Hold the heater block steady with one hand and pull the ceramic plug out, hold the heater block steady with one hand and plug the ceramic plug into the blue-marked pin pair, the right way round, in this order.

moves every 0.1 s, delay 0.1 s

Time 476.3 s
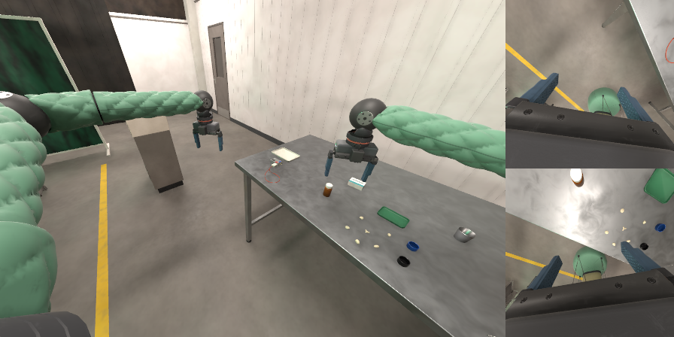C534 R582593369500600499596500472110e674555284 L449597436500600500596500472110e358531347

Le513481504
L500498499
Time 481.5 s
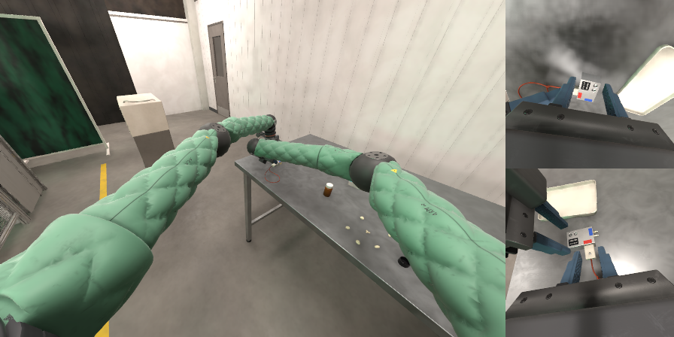C534 R534636467552569550570500428031e586571343 L534638483514598486571501570051e468561377

R505510503e486512501 L498509493
R503508501 L499507492
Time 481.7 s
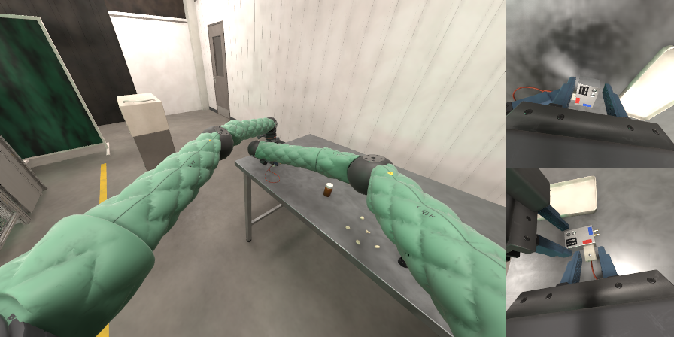C534 R535640468552569550570500428031e585573343 L534641482513598486572501570051e469563377

R503504500 L499504493
L498500493
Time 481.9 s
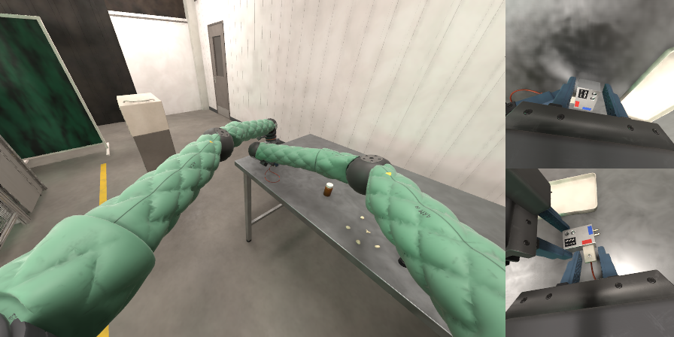C534 R536641468552569550570500428031e584573343 L534643482513598486572501570051e470564377

R501499499
hold
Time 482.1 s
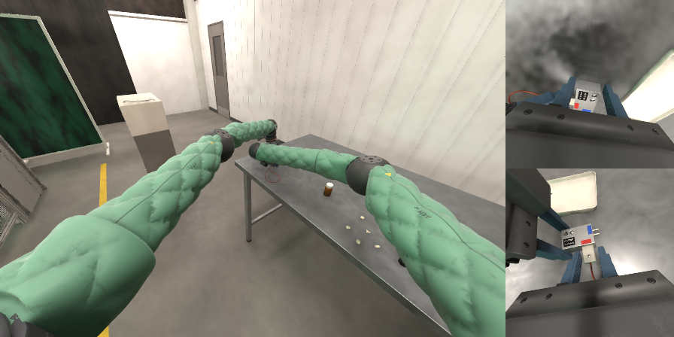C534 R536642469552569550570500428031e584573343 L534644482513598486572501570051e470565377

hold
hold
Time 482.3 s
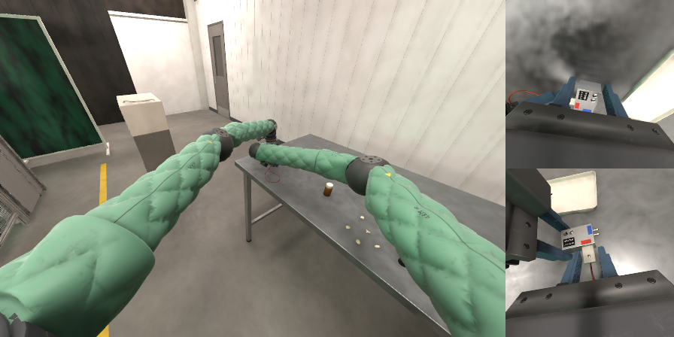C534 R536642469552569550570500428031e584573343 L534644482513598486572500570051e470565377

R500499499499500500469 L499498494501500500460
R500500500 L500498494501500500460
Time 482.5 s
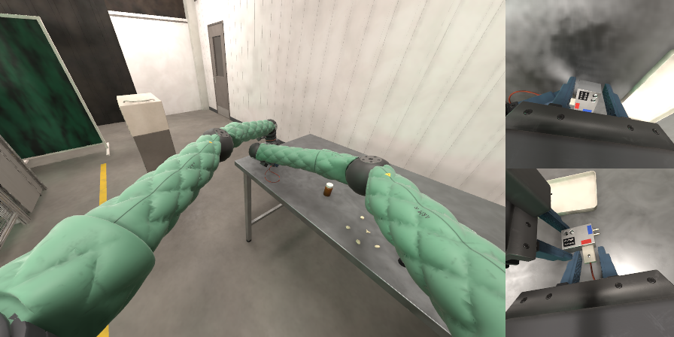C534 R536642469552569550570500428031e584573343 L534644482513598486572500570051e470565377

R500499500500499500500 L499497494501500500460
L499497494501500500461
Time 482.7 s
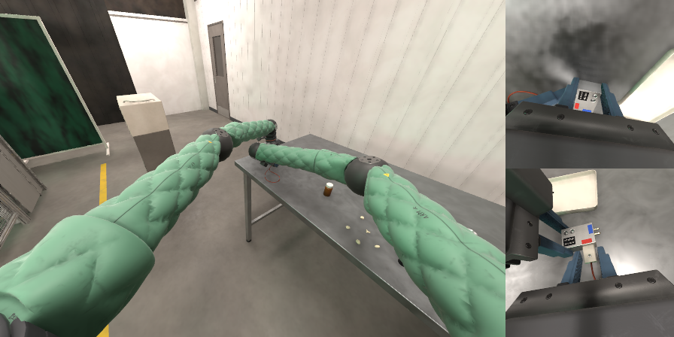C534 R536643469552569550570499428022e583574343 L534644482513598487572500570040e469565377

hold
L499498493500500500500
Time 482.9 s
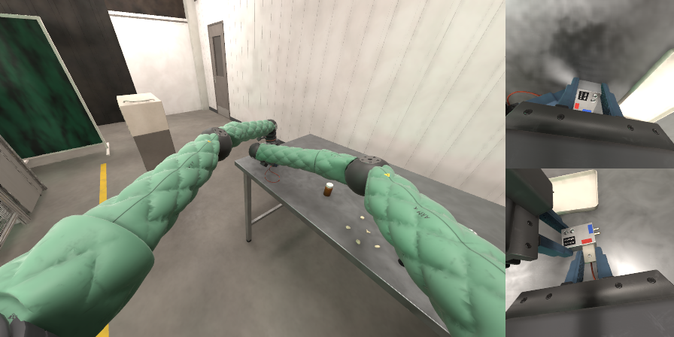C534 R536643469552569550570499429021e584574343 L534644482513598487571499570040e468564377

R500498498
R499498496
R497498495 L500497494
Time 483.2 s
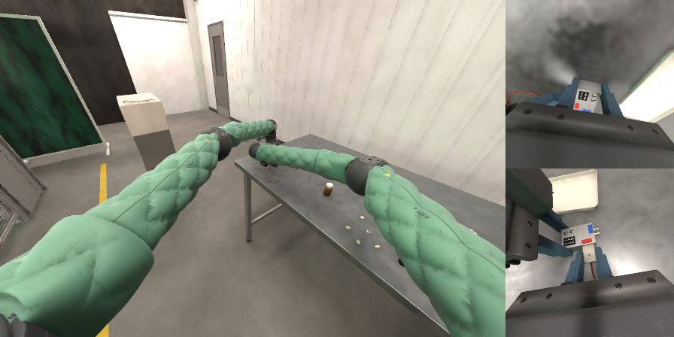C534 R536643469552569550570499429021e584574343 L534644482514598487571500570040e468564377

R494498493
R493498492
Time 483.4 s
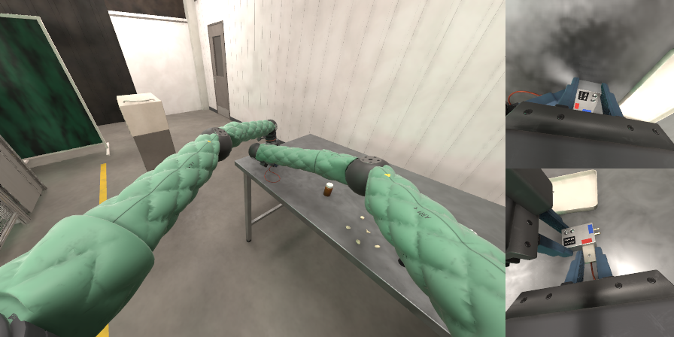C534 R536643469552569551570500429021e584574343 L534644482513598486572500569040e469564377

R491498491 L499497495
R493498492 L499497496501498500500
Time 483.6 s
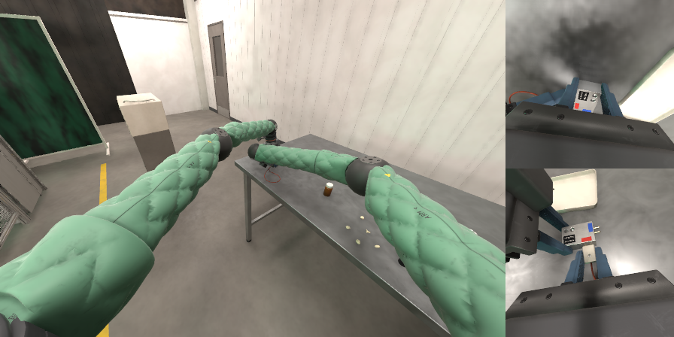C534 R534643468552569551570499429021e584574343 L534644482513598486572500569040e469564377

R496498495 L499497495
hold
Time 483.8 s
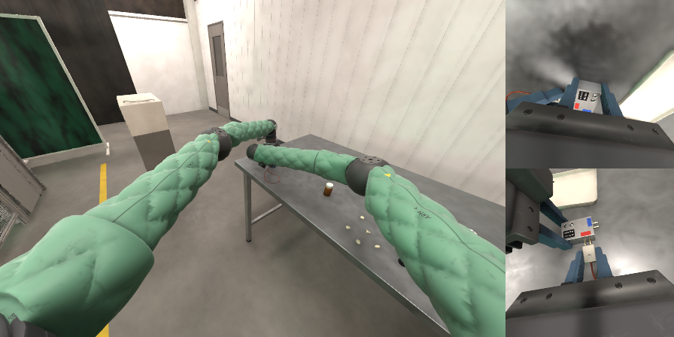C534 R533643466552569550570499429021e584574343 L534644482513598487571500570040e468564377

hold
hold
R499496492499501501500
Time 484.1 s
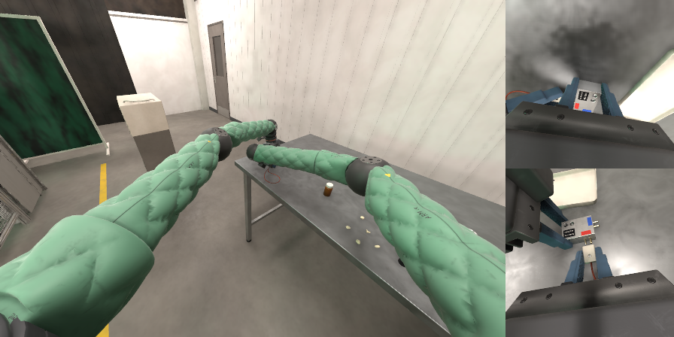C534 R533643466552569550570500429021e584574343 L534644482513598487571500570040e469564377

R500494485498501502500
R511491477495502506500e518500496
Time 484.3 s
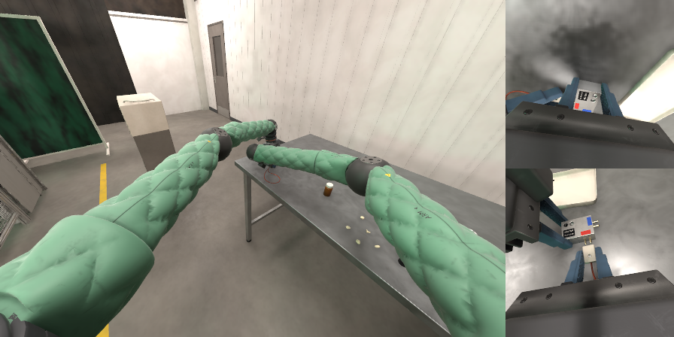C534 R532643465551570550570499429021e585574343 L534644482513598487571500570040e468564377

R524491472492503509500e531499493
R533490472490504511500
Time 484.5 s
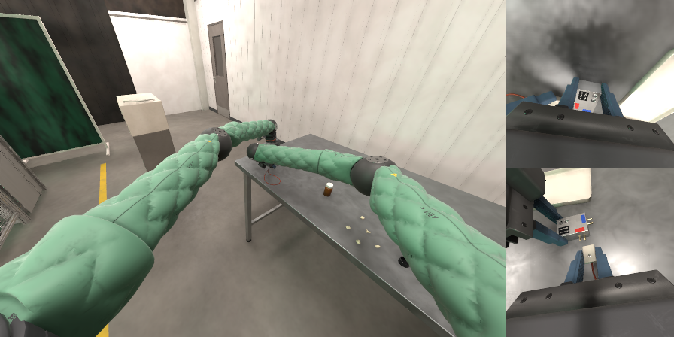C534 R534642461550573547569500428022e590573342 L534644482513598487571500570040e469564377

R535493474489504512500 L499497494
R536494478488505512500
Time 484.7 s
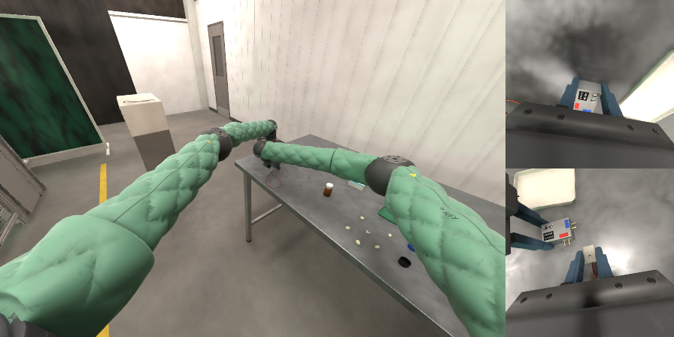C534 R540640455545579541567500426022e599572339 L534644482513598487571500570040e468564377

R536495480488505513500e527510489
R535496481488505514500e526510488
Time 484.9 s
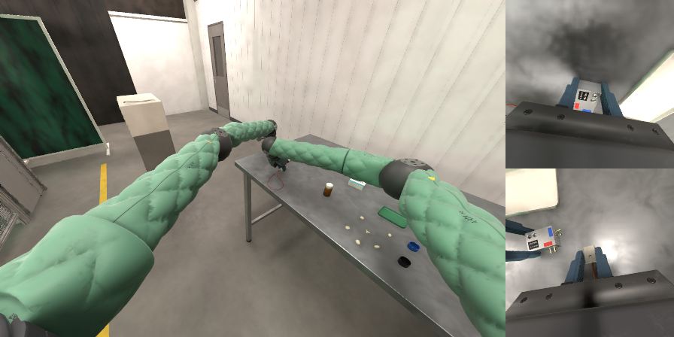C534 R547639451539586533565500424021e607573337 L534644482513598487571500570040e468565377

R535496482489505514500e524509489 L498497494
R534497482488505515500
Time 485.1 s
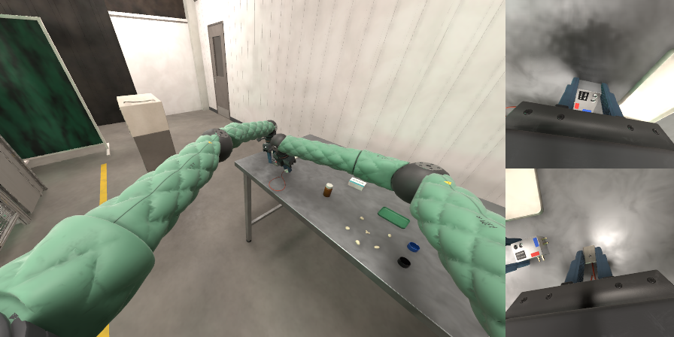C534 R552639448533590527563500422021e615574333 L534645482513598487571500570040e469565377

R533496484488505516500
R531497485488505517500
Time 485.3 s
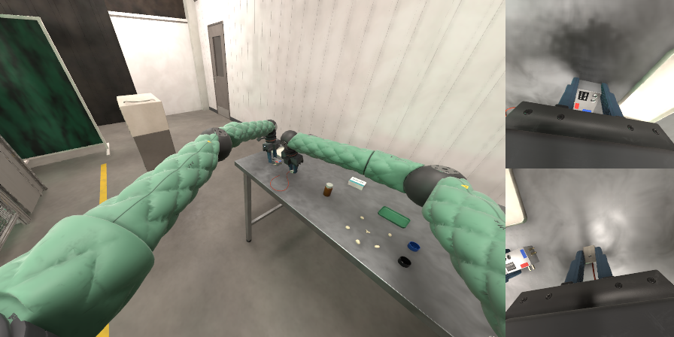C534 R561638444522596516560500420021e621574330 L534644482513598487571500570040e468564377

R531498486488506518500
R529499486487506519500
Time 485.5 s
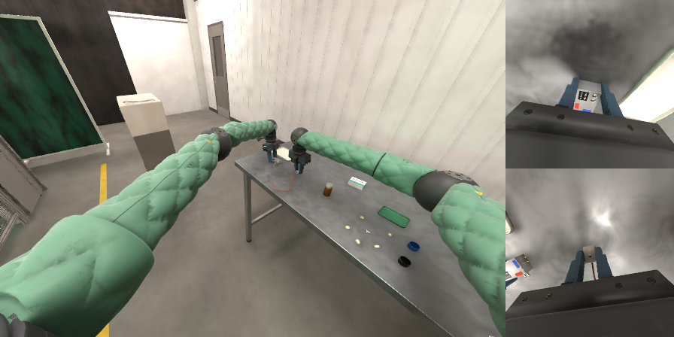C534 R567637441511599507557500418021e626577327 L534644482513598487571500570040e468564377

R527499487487507521500
R524500488486507524500e500520496
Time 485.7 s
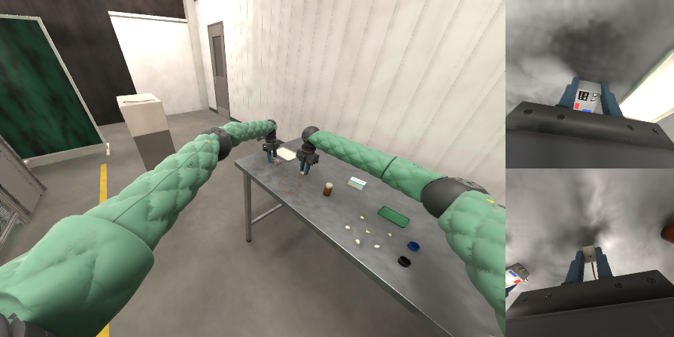C534 R573637438497600498553500415021e631580324 L534644482513598487571500570040e467564377

R523501489485508527500
R518502491486508528500
